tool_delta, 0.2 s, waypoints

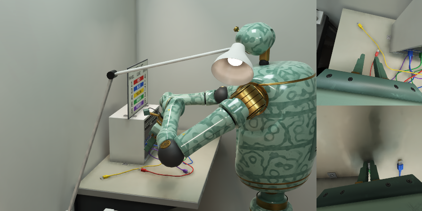R 54 699 2037, 1 99 -13, 100 -2 -5, 7. L -37 581 1599, -48 86 14, 30 1 95, 27. Base. Camera 1534, 0 24 97, 100 0 0

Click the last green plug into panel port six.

R500500497500500500493 L500500500
